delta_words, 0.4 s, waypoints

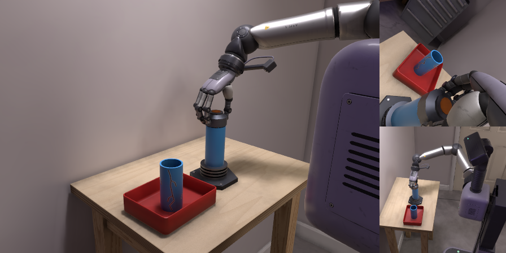R 67 217 732, 2 100 1, -81 2 -58, 47, tips 12 9 104, 18 69 105, 3 69 105, -10 63 102. Base. Camera 380, 0 31 95, 100 -1 0

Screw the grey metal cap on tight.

R near 2 cw 33 tipleft 1 close 14t502518497i499490499m500492499r500498501 B500500500
